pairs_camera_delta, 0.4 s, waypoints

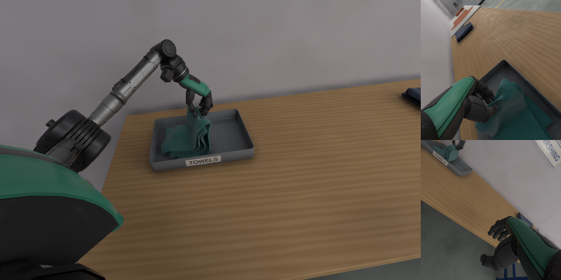R 534 202 217, 9 66 75, -10 -74 66, 46, tips 15 16 124, 21 77 125, 4 77 125, -12 77 121, -27 79 110. L -42 -92 689, -6 76 65, -100 0 -9, 9, tips 17 -37 124, 21 -61 125, 4 -61 125, -13 -56 122, -27 -56 109. Base. Head 36 36. Camera 522, -6 -75 -65

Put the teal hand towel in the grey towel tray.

R: position x=+0 y=+0 z=+0 grip=+1 thumb thumb_x=+0 thumb_y=+0 thumb_z=+0 index index_x=+0 index_y=-1 index_z=+0 middle middle_x=+0 middle_y=+0 middle_z=+0 ring ring_x=+0 ring_y=+0 ring_z=+0 little little_x=+0 little_y=-1 little_z=+0 | L: position x=+71 y=+44 z=+41 rotation rx=-0.5 ry=-4.9 rz=+3.9 grip=-9 thumb thumb_x=+1 thumb_y=-21 thumb_z=-9 index index_x=+0 index_y=+12 index_z=-4 middle middle_x=+0 middle_y=+6 middle_z=-2 ring ring_x=+0 ring_y=+1 ring_z=-1 little little_x=+0 little_y=+0 little_z=+0 | base forward=+0 left=+0 turn_left=+0.0 | head pan=-0.2 tilt=+0.0
